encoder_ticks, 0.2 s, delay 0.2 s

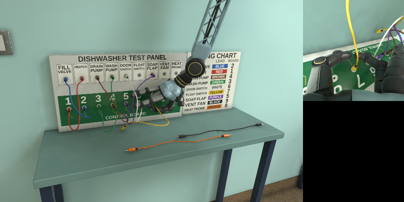R joints 16 61 10 107 -52 -23 -33, 791 11 76, 51 34 -79, 16 87 47, 5, tips 0 -17 158, 30 120 161, 0 11 160, -30 124 157. Torso joints 705. Camera 118 626 450, 70 -62 -34, -66 -75 3
2231,2739,2159,3270,1461,1785,1675,5,0,-17,158,30,120,161,0,11,160,-30,124,157,705

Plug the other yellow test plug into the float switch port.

2229,2722,2124,3324,1541,1723,1656,0,0,-10,158,30,124,157,0,3,160,-30,125,157,705
